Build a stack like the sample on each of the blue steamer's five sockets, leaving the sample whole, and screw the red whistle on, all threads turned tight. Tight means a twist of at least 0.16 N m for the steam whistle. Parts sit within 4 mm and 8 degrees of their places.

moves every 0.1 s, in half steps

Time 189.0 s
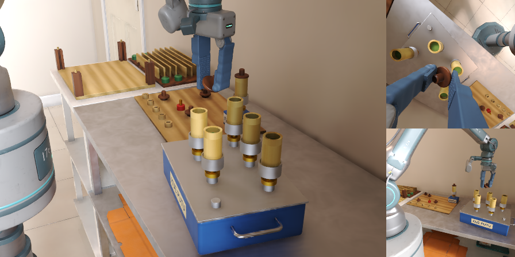C525 R506576457500600501428499570031e422474482

R503540432
R501554461
R500546485
R499526497
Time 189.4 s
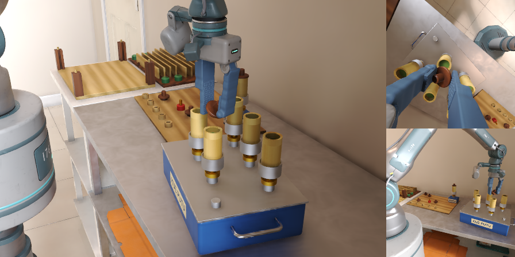C525 R507586446499600500428499570031e426479476

R497508503
R497500503
hold
hold
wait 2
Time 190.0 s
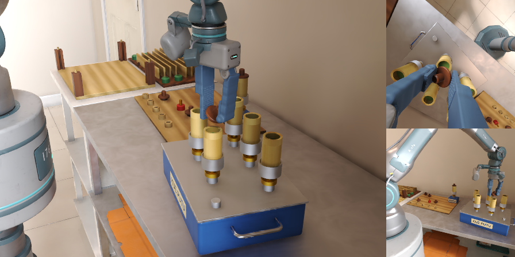C525 R507587446500600500428500570031e427479476

R496496505
hold
R498496506
hold
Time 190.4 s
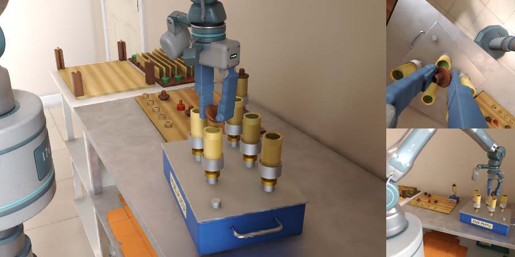C525 R507587447500600500428500570031e427479477

hold
R498482506
R495468517
R489468550
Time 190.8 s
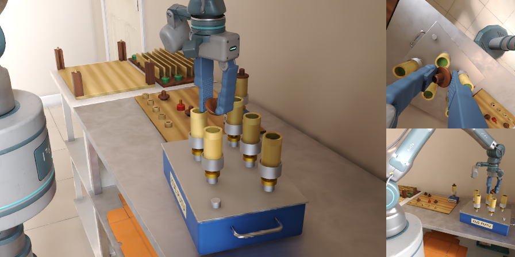C525 R506583449500600500428500570031e425478478

R485480585
R484490613
R482496627
R479502630
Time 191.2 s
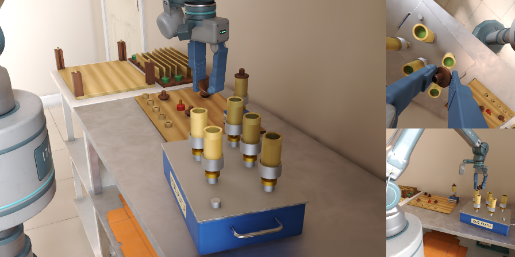C525 R503582474500600499428501570031e420473488

R479506630
R479514630
R481522631
R480532627
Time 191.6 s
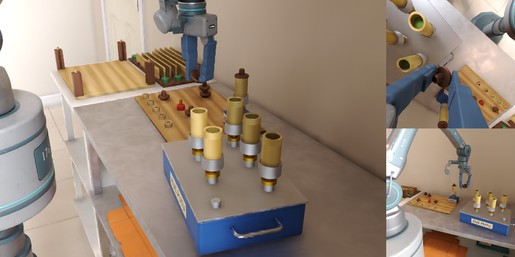C525 R499586502500600499428501570031e418470499

R482542623
R483556617
R484570608
R486586594
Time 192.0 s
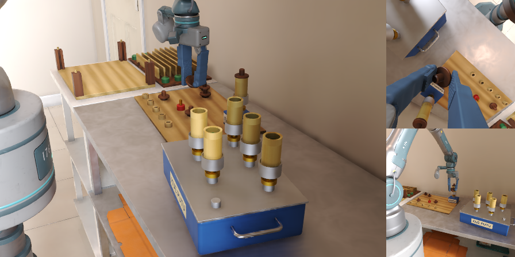C525 R496599527500600499428501570031e422474510

R489598582
R490610563
R493618547
R494612528
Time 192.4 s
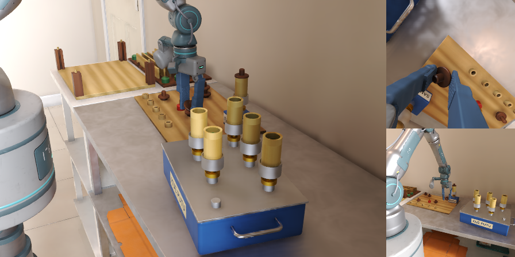C525 R494624540499600499428500570031e433484520

R496596514
R498570506
R498544499
R499518497
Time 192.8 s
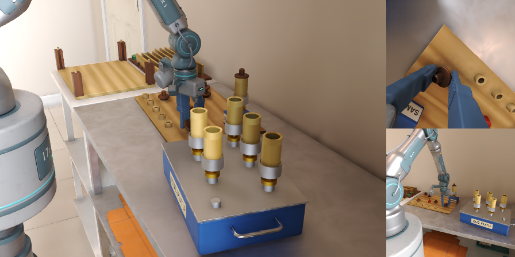C525 R494638541500600499428500570031e441494524

hold
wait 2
R498498499
R499498497
R500498496
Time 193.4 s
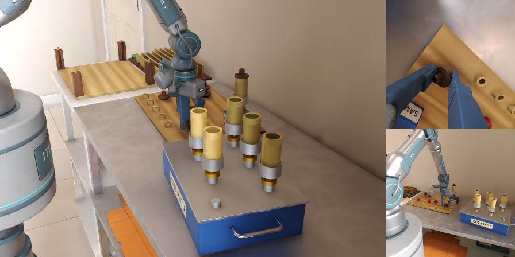C525 R494638541500600500428500570031e442494524

hold
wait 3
R496498498
hold
hold
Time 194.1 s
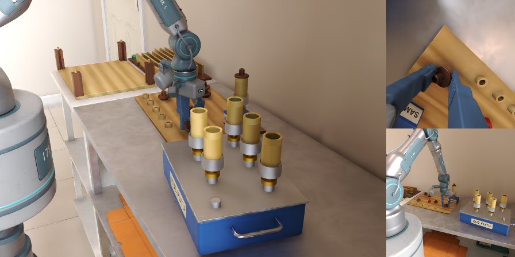C525 R494638541500600500428500570031e442494524

hold
R498504499497500497500
R498510499494500493500
R498508499493500491500
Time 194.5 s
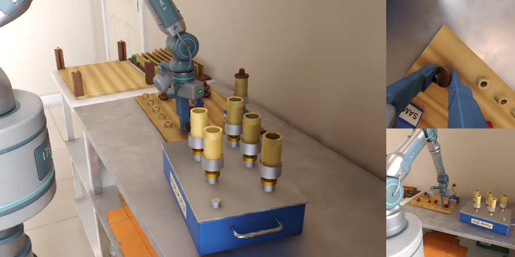C525 R494640541503600497428504570031e442495525

R498504499
R500500500499500497500
R498500499
R498498499
hold
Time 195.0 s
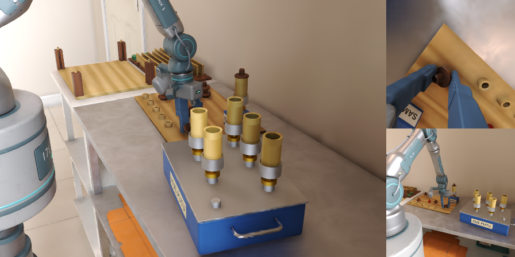C525 R494640541505600495428507570031e442495526

R498498499500500500510
R498498499500500500506
hold
hold
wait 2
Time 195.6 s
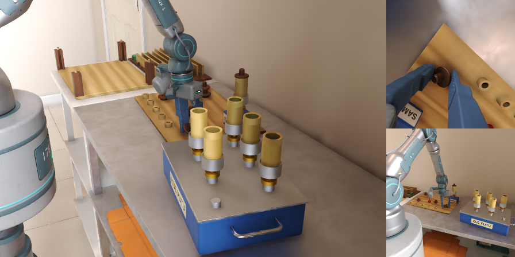C525 R494640541505600495428507569037e442495526

R499498497500500500515
hold
hold
hold
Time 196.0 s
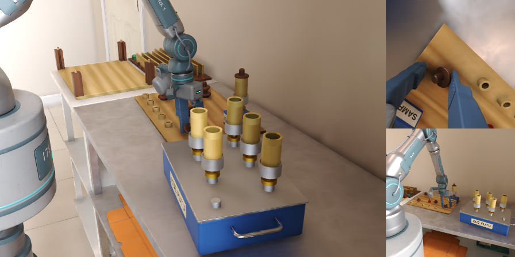C525 R494640541505600495428507569052e442495526

hold
R493496501503500503500
R489496506506500507500
R488498508509500508500
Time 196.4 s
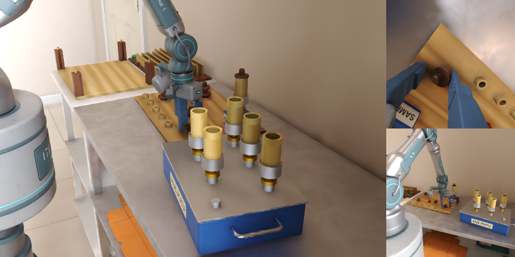C525 R492640542501600498428502570052e442495526

R487498510511500509500
R491496507509500508500
R493496506506500507500
R495498502
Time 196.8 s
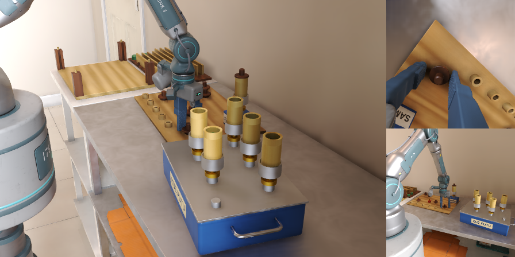C525 R491640543496600504428494570052e443496524

R496498500502500501500
hold
hold
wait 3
R502500496
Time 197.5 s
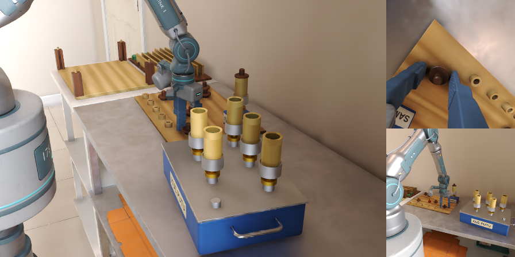C525 R491640544496600504428494570052e443496524

R502500494500500500460
R502500496500500500460
R499498497500500500460
R498496499500500500490
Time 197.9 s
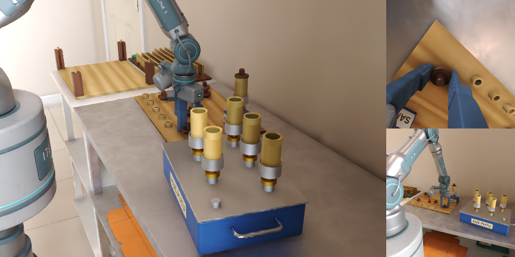C525 R491640543495600504428494570038e444496524

R498496499500500500490
R498496499501500498490
R499498497
hold
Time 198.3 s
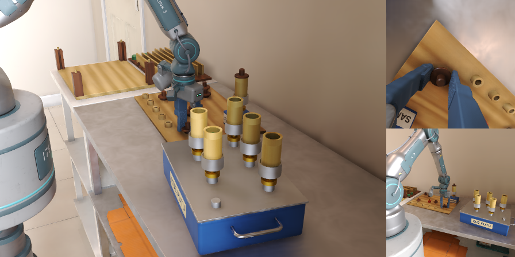C525 R491640543496600504428494570038e443496524

R498498499
hold
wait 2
R498478499
R499456497
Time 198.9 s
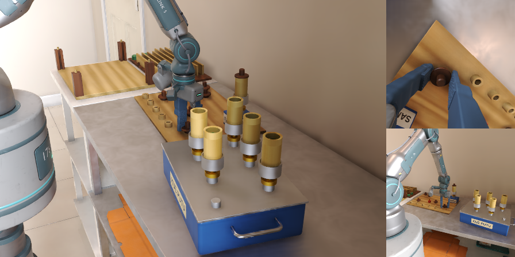C525 R491639543496600505428494570038e443495523

R498420495
R499392487
R504380465
R507384442501500503500
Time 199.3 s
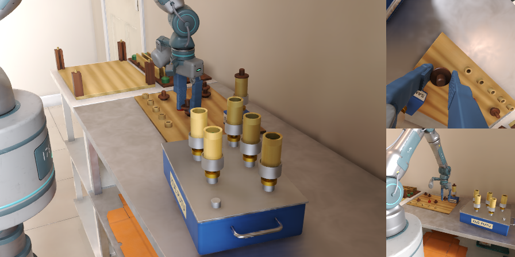C525 R492618540497600505428494569038e432483518

R512398416
R514412397500500504500
R517428385502500505500
R517442379503500503500
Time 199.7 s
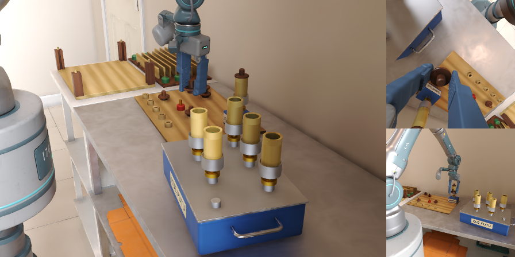C525 R495599519494600507428491569038e424475506

R518452373501500503500
R518458371501500503500
R519462369501500503500
R519464369500500504500
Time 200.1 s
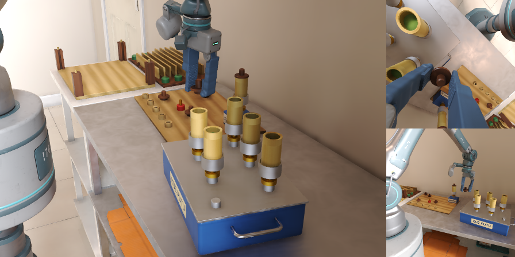C525 R499590492492599510429488569038e424474493

R518464371500500504500
R518466371503500503500
R517466370
R516472376501500503500
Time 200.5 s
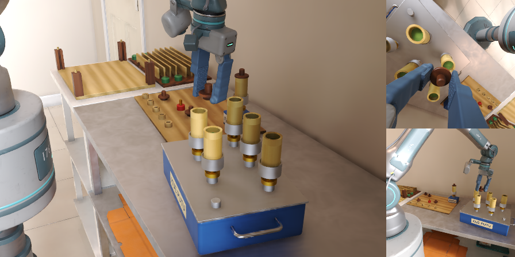C525 R503583468490599512429484569038e427478481

R513494399501500503500
R511520424
R506532457
R500532485
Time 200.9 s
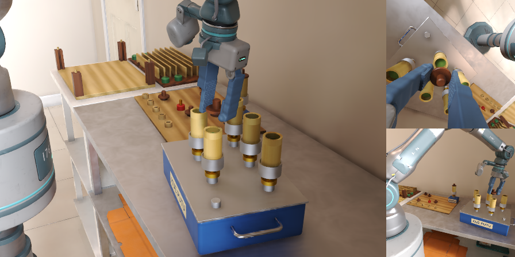C525 R506585447488598514429482568038e432485472

R498518499
hold
hold
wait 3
R498498504
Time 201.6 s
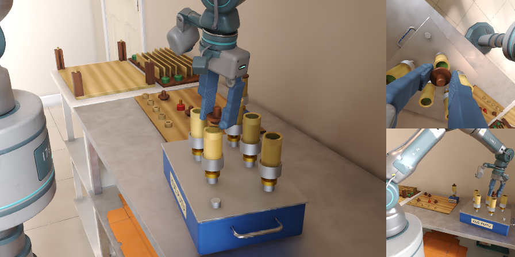C525 R506588446489598513429483569038e433486472

hold
hold
R497496503
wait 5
R492500494
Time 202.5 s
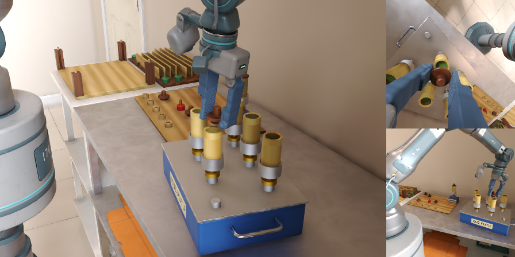C525 R506588447489598513429483568038e433485472

R486504487
R488508488502500501500
R492512494
R496514498499500502500
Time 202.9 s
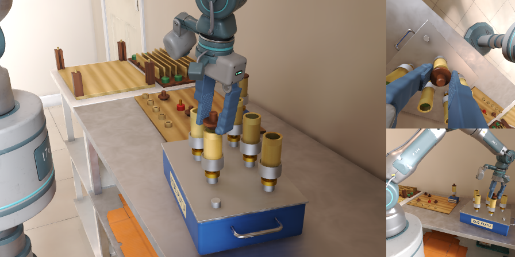C525 R505589444488598514429482568038e433486470

R496514500
R497512503
R496512505
R497512503
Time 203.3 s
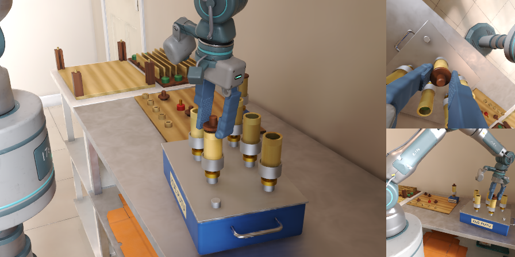C525 R505591444489599513429483569038e433486470

hold
hold
hold
R493496506
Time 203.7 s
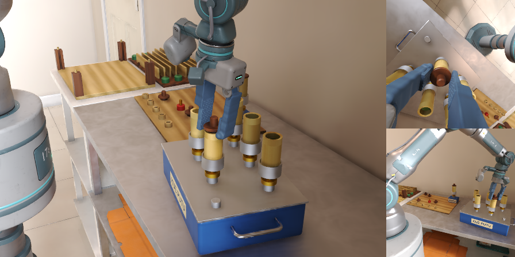C525 R505592444489599513429483569038e433487470

R495482507
R502472510
R508472517
R508484517
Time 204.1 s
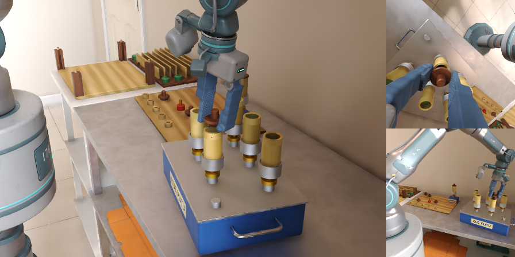C525 R506588446487598514429482568038e433486471

R505494509
R501498503
hold
R497496503
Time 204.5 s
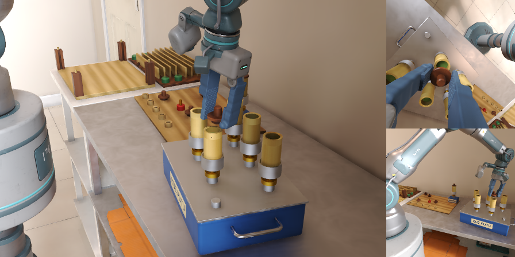C525 R507587446487598514430481568038e433486471

hold
hold
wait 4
R496498500
R493500497
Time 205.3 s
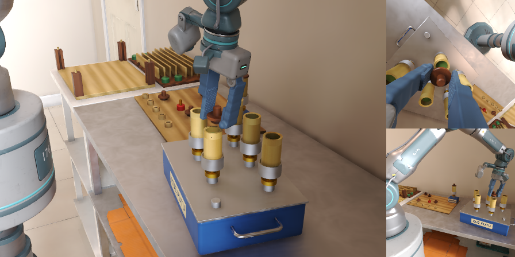C525 R506587446487598514429481568038e433486471

R492502494
R492502494
R492502494
R491502496
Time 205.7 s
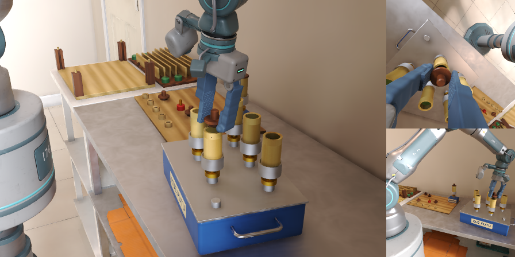C525 R505589445487598514430481568038e433486471

R493504497
R494506498
R496510500
R497510501
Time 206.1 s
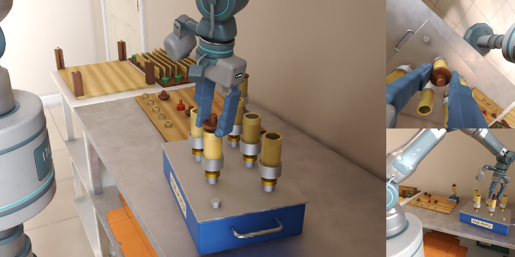C525 R504591444487598514430481568038e433486470

R499508502
R499506502
R497510503502500501500
R497498501500500500500
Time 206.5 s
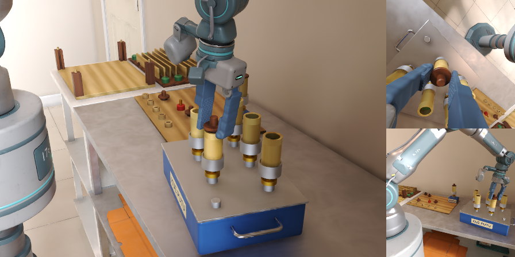C525 R505591444489598513429483569038e433487470

R497496503501500503500
hold
hold
hold
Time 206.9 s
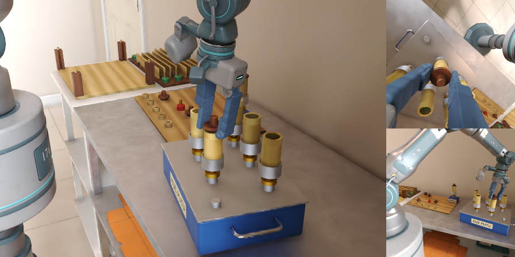C525 R505591444487598514430482569038e433487470

R497498503
R497498503
R496490505
R496478505
R502476510
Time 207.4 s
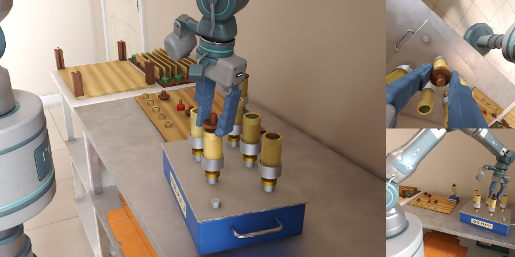C525 R505589444487598514430481569038e433486470

R508482517
R508490517502500501500
R504494511
hold
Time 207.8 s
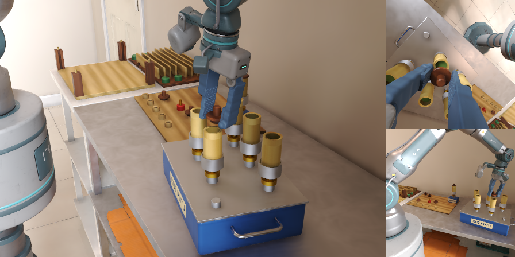C525 R506587447487598514430481568038e433486471

hold
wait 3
R497500501
R494500498
R492502494
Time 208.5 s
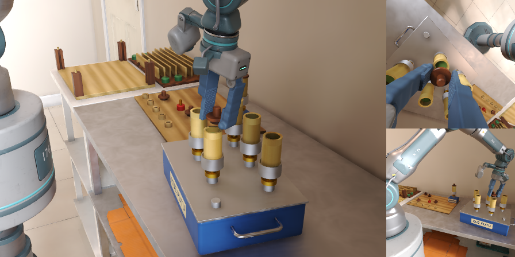C525 R506588447487598514430481568038e433486471

R491502492
R492502494
R493502497
R493504497
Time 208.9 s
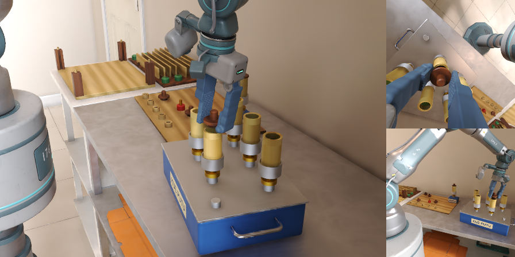C525 R505589445487598515430481568038e433486470

R494506498
R496508500
R497510501
R497508501
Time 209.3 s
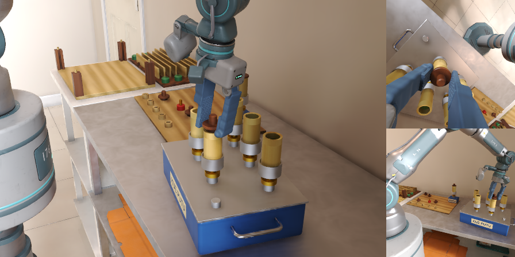C525 R505591444487598514430481568038e433487470

R497510503
R497496503
hold
hold
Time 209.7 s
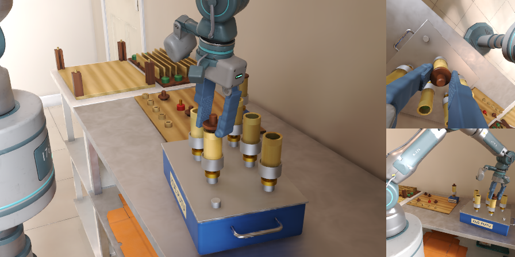C525 R505591444487598514430481568038e433487470

hold
hold
hold
R498486504
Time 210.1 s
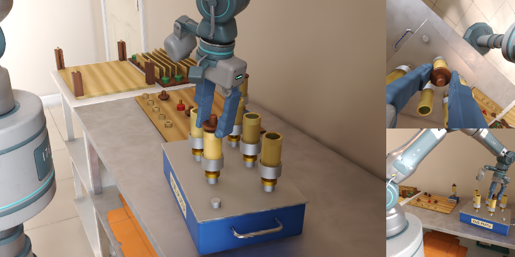C525 R504591444487598515430481568038e433487470

R498478506
R503478512
R508486517
R509492515
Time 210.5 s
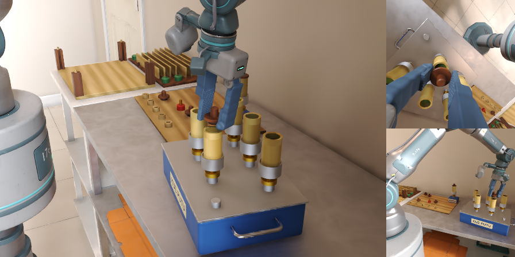C525 R506587446487598514430481568038e433486471

R505496509
hold
hold
hold
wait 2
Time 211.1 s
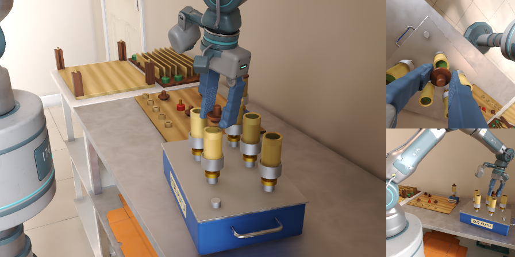C525 R507587447487598514430481568038e433486471

R490502493
R484506487
R486510487
R492512494
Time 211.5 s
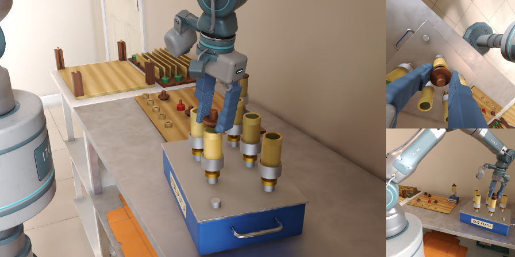C525 R504589444487598515430481568038e433486470

R496512500
R497508503498500499510
R497502503498500499503
R497502503
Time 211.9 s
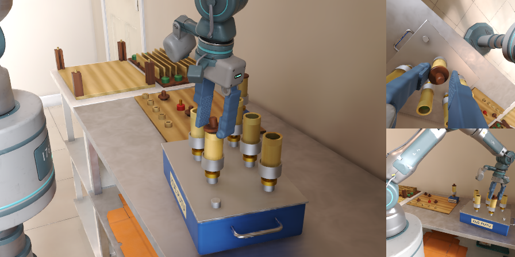C525 R504591444488598514430482569047e433486470

R497504501
R497502501
R497504503
R497504503
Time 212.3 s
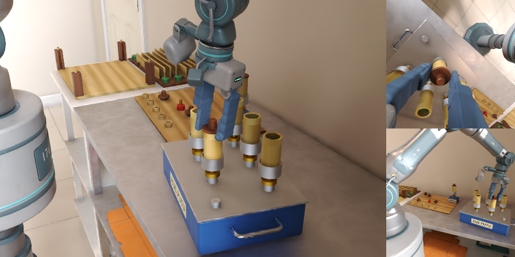C525 R504592444487598514430481569041e433487470

R497502503
R497500501
hold
hold
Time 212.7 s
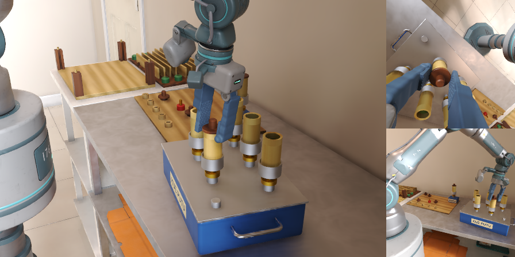C525 R504593444487598514430481569041e433487470

hold
R498496504500500500511
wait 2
R497498501
hold
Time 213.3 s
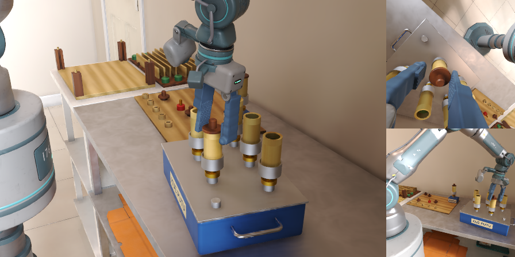C525 R504593444487598514430481569052e434487470

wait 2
R497494503
R494488504
R494474504
R495458507
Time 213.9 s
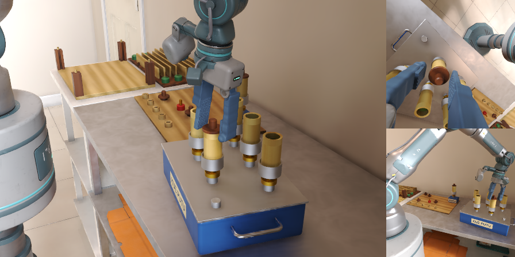C525 R504591445487598514430481569052e432486470

R497436518
R495424537
R491442572498498499500
R489476602499496497500
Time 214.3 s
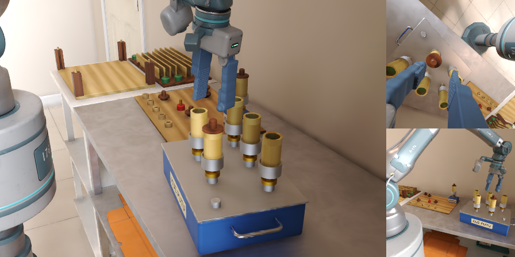C525 R503578453488598513429482568052e427480476

R490508620497496497500
R488528623497496497500
R488538625497494497500
R488542625497494497500
